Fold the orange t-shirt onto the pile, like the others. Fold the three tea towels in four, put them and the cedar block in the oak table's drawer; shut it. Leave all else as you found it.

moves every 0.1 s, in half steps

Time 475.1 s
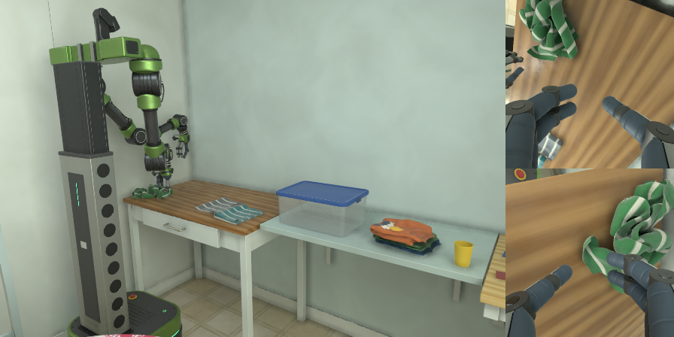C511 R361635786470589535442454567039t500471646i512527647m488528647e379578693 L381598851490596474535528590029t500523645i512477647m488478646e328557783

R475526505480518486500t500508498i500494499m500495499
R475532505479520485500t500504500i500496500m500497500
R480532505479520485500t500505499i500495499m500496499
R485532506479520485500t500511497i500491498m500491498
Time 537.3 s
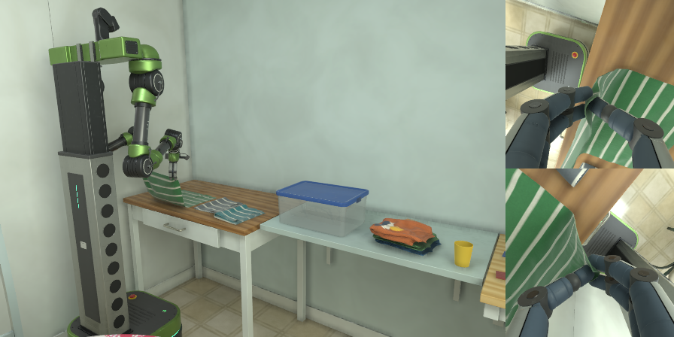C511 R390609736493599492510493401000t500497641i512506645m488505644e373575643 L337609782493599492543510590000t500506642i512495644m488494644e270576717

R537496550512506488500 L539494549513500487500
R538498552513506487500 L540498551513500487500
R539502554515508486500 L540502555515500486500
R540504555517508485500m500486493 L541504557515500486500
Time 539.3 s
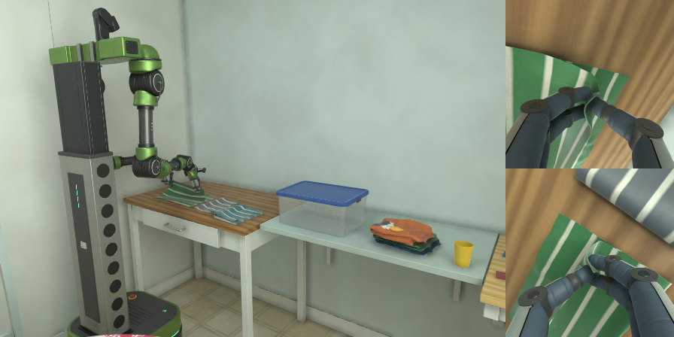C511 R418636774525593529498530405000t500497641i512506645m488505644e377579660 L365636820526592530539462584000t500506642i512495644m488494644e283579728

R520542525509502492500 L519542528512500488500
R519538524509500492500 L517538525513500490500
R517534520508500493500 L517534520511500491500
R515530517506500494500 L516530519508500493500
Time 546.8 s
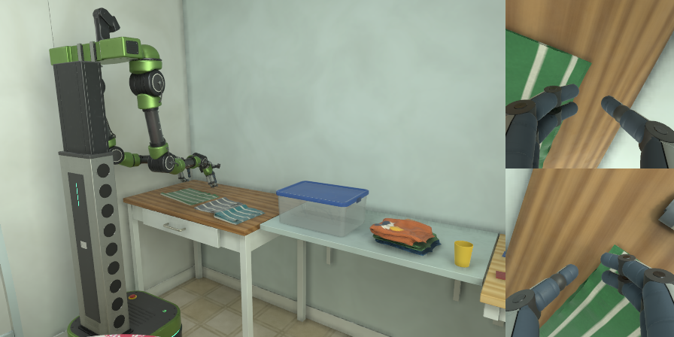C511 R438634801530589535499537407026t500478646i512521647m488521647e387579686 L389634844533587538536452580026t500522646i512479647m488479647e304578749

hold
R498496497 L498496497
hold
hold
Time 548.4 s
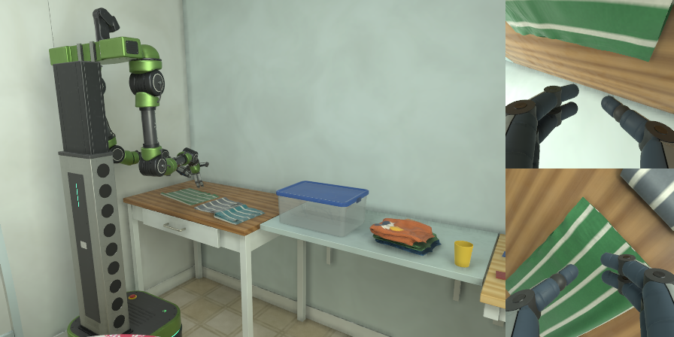C511 R418630786518594528514526405026t500478646i512521647m488521647e381580671 L391630843580559511460538583026t500522646i512479647m488479647e303577753

R445494475490486503500t500499500i500501500m500501500 L508498490434432456500t500501500i500499500m500499500
R447496478489486504500 L507498489433430458500
R448498480490486506500 L509498488434430460500
R449498484490486506500 L509498488435428465500
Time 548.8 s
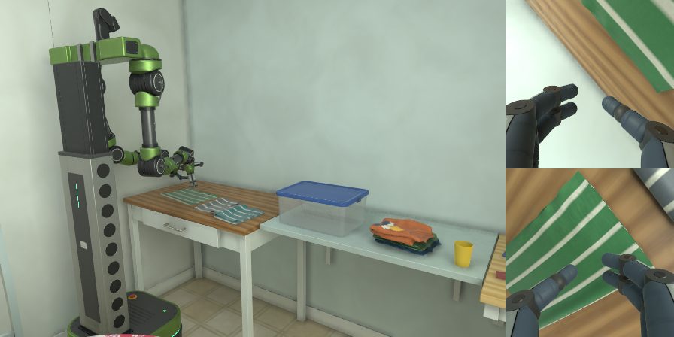C511 R408630781513596524522520405027t500477646i512522647m488522647e380580668 L393629842586544527449578537028t500523646i512478647m488478647e303577752

R450498486489486504500 L509498488434426467500
R450498490489484504500 L510500485432426473500
R451500492489484504500 L510502485433426475500
R449502496489484504500 L509502483434426479500
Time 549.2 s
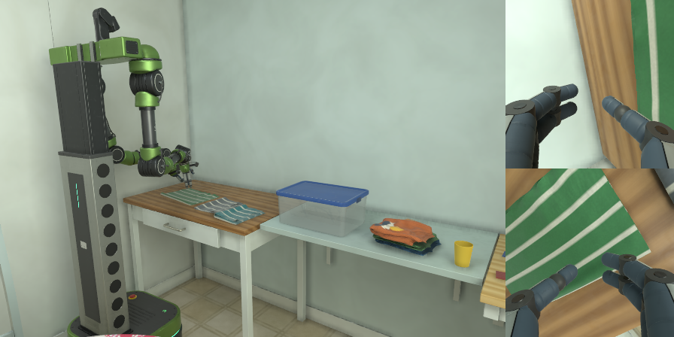C511 R400630780509598518530515406027t500477646i512522647m488522647e380580668 L394629840577545545458589484028t500523646i512478647m488478647e304577751

R448506499490486503500 L509502480434426483500
R443508502490486503500 L508504479435426488500
R442510504490486503500 L509506476432428492500
R440512508489486504500 L508510474432428496500
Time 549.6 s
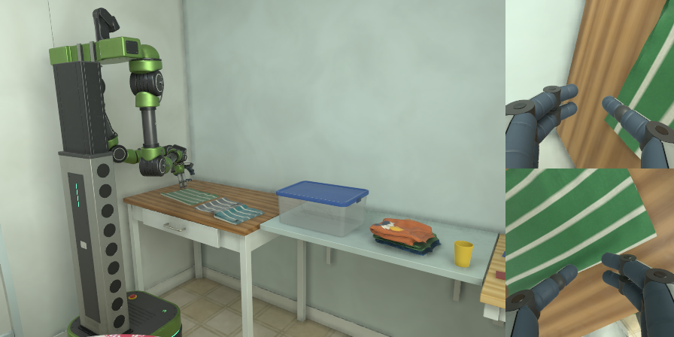C511 R391631780506599513537510408027t500477646i512522647m488522647e381580670 L395631837559559555481576438028t500523646i512478647m488478647e307576753

R439514511489484504500t500499500i500501500m500501500 L507512473432428499500t500501500i500499500m500499500
R438516516489484504500 L506514471432430503500
R436518517489484502500 L506514471431432506500
R433520521489486502500 L503516470432434511500
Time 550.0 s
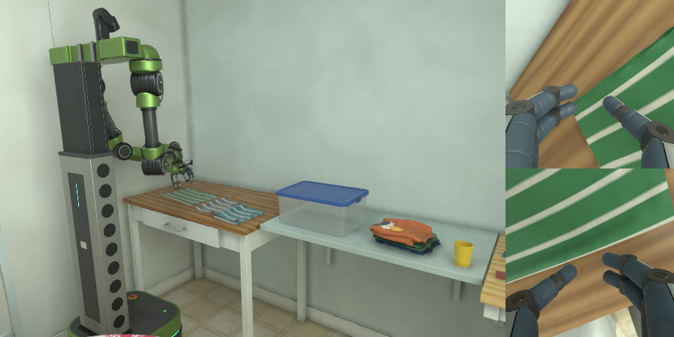C511 R380634783504600507545505411029t500476646i512523647m488522647e381580676 L396634832537580547511547412029t500524646i512477647m488478647e313574758

R433520524489486502500 L505518469432434515500
R432522527489486502500 L504520467432438519500
R433524528489484502500 L503522466432440522500
R433524533489484502500 L503524466431442525500
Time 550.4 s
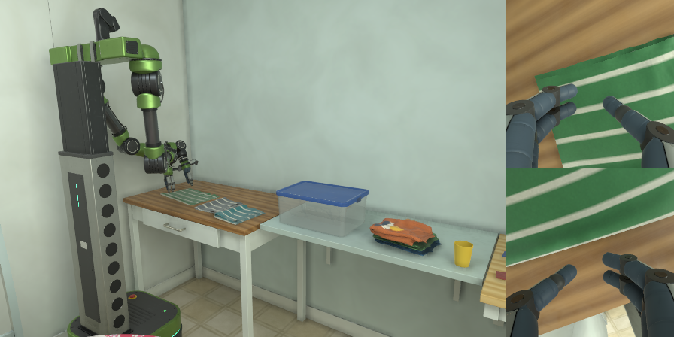C511 R369638787503600501553499415029t500476646i512523647m488523647e381579684 L396638826514597522540514409030t500524646i512477647m488477647e321568767

R438524533490486503500 L502524468435448527500
R454516525492490502500 L502516476453464519500
L499508487474480511500
hold
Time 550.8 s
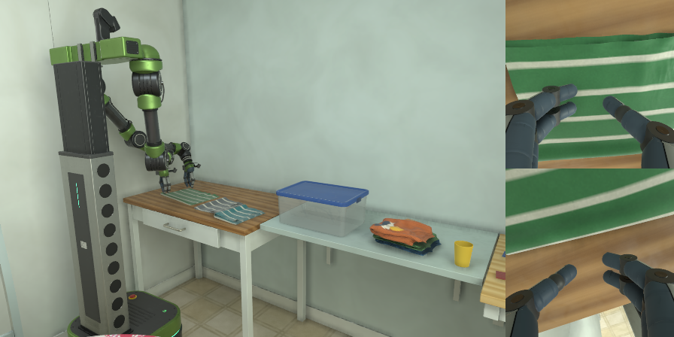C511 R363641791502600497557496418029t500476646i512523647m488523647e379578692 L396641823502600499557498418030t500524646i512477647m488477647e329560777

hold
hold
hold
hold
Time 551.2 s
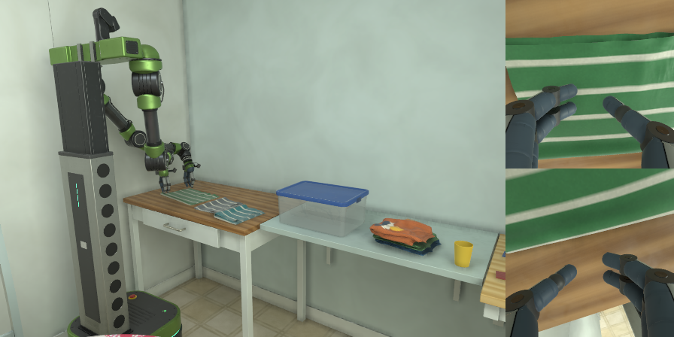C511 R362641791502600497557496418029t500476646i512523647m488523647e379578692 L396641822502600498557497418030t500524646i512477647m488477647e329560777

R500500500
R501502502
L501498497
R502500499
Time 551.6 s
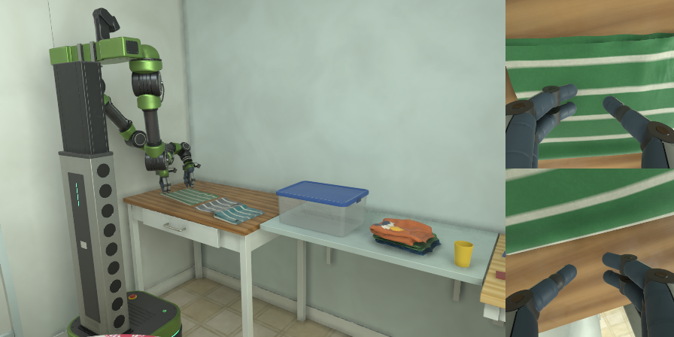C511 R363641792502600497557496418029t500476646i512523647m488523647e379578693 L396641823502600498557497418030t500524646i512477647m488477647e329560777

hold
hold
hold
B501500501
B508500507
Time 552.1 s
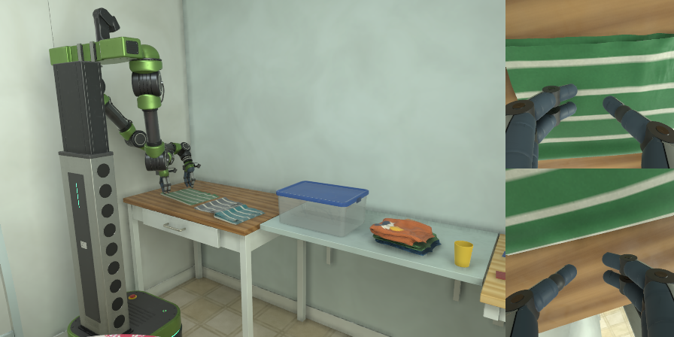C511 R363641792502600497557496418029t500476646i512523647m488523647e379578693 L396641823502600498557497418030t500524646i512477647m488477647e329559777

B520500518
B532500529
B540501536
B541501537
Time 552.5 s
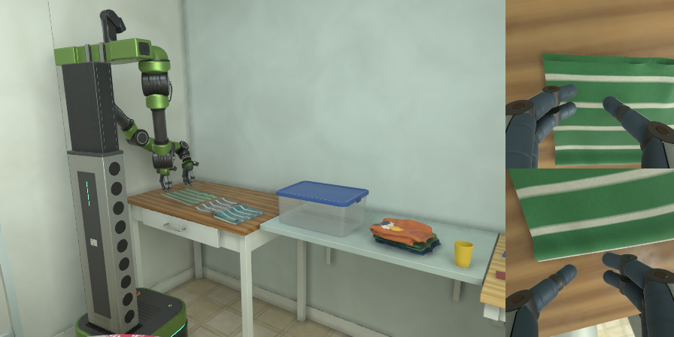C511 R361641806502600497564497423029t500476646i512523647m488523647e385578706 L392641839502600498564497423030t500524646i512477647m488477647e329559787

B536501532
B523500521
hold
hold
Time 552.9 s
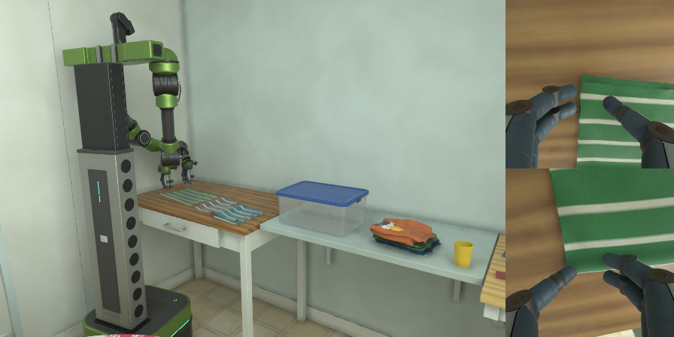C511 R359642815502600497568496427029t500476646i512523647m488523647e389578719 L388642851502600497568497427030t500524646i512477647m488477647e328560795

hold
hold
hold
hold
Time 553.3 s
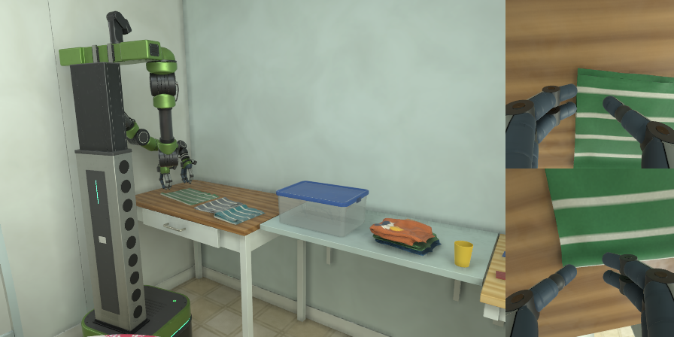C511 R359641813502600498568497427029t500476646i512523647m488523647e389578718 L388641849502600498568497427030t500524646i512477647m488477647e328559795

hold
hold
hold
hold
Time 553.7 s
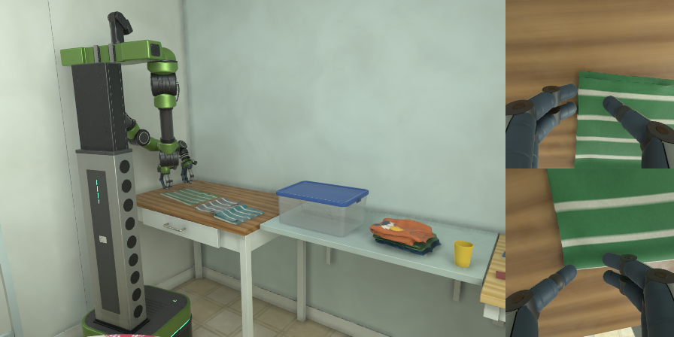C511 R359641814502600497568496427029t500476646i512523647m488523647e389578719 L388641849502600498568497427030t500524646i512477647m488477647e328560795

hold
hold
R490526518500502500500 L497526495
R481548530 L494550490
